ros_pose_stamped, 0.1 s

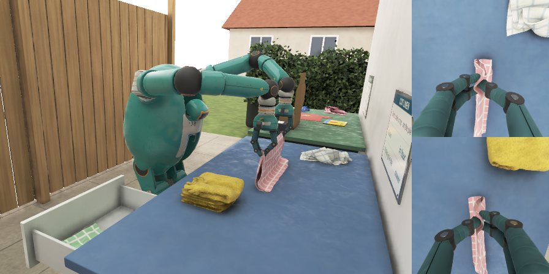R 525 -161 971, 1 0 -100, -100 -2 -1, 0, tips 0 -8 145, 12 6 146, -12 5 147. L 522 182 971, 2 2 -100, 100 0 2, 0, tips 0 5 145, 12 -7 146, -12 -6 146. Base. Camera 780 -1163 1290, -43 86 -26, 89 46 4
right_pose: {position: {x: 0.5248, y: -0.1615, z: 0.9709}, orientation: {x: -0.714, y: 0.700, z: -0.003, w: 0.004}}
right_gripper: {position: 0.0000}
right_thumb: {thumb_x: 0.0000, thumb_y: -0.0077, thumb_z: 0.1452}
right_index: {index_x: 0.0115, index_y: 0.0056, index_z: 0.1465}
right_middle: {middle_x: -0.0115, middle_y: 0.0054, middle_z: 0.1467}
left_pose: {position: {x: 0.5219, y: 0.1816, z: 0.9708}, orientation: {x: -0.706, y: -0.708, z: -0.012, w: 0.000}}
left_gripper: {position: 0.0000}
left_thumb: {thumb_x: 0.0000, thumb_y: 0.0049, thumb_z: 0.1446}
left_index: {index_x: 0.0115, index_y: -0.0073, index_z: 0.1459}
left_middle: {middle_x: -0.0115, middle_y: -0.0057, middle_z: 0.1456}
base: {forward: 0.0000, left: 0.0000, turn_left: 0.000}

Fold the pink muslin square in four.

right_pose: {position: {x: 0.5026, y: -0.1628, z: 0.9497}, orientation: {x: -0.714, y: 0.700, z: -0.001, w: 0.004}}
right_thumb: {thumb_x: 0.0000, thumb_y: 0.0157, thumb_z: 0.1319}
right_index: {index_x: 0.0115, index_y: -0.0134, index_z: 0.1369}
right_middle: {middle_x: -0.0115, middle_y: -0.0139, middle_z: 0.1370}
left_pose: {position: {x: 0.5005, y: 0.1817, z: 0.9503}, orientation: {x: -0.706, y: -0.708, z: -0.011, w: 0.001}}
left_thumb: {thumb_x: 0.0000, thumb_y: -0.0178, thumb_z: 0.1308}
left_index: {index_x: 0.0115, index_y: 0.0111, index_z: 0.1366}
left_middle: {middle_x: -0.0115, middle_y: 0.0112, middle_z: 0.1366}
base: {forward: -0.0002, left: 0.0000, turn_left: 0.000}
